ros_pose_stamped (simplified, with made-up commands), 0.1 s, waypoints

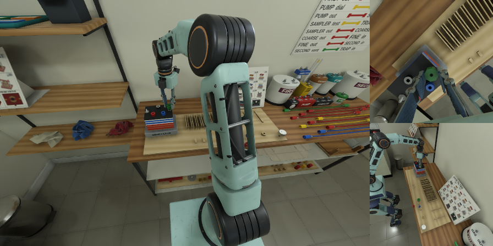R 565 137 203, 0 0 -100, -49 -87 0, 32. Base. Camera -1 124 639, 68 -9 -73, -14 -99 0
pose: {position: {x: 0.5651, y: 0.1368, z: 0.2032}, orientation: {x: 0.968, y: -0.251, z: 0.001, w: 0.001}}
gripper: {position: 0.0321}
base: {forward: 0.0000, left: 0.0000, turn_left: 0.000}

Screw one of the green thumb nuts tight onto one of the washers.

pose: {position: {x: 0.5648, y: 0.1360, z: 0.2016}, orientation: {x: 0.885, y: -0.466, z: 0.001, w: 0.001}}
gripper: {position: 0.0000}
base: {forward: -0.0001, left: 0.0005, turn_left: 0.000}
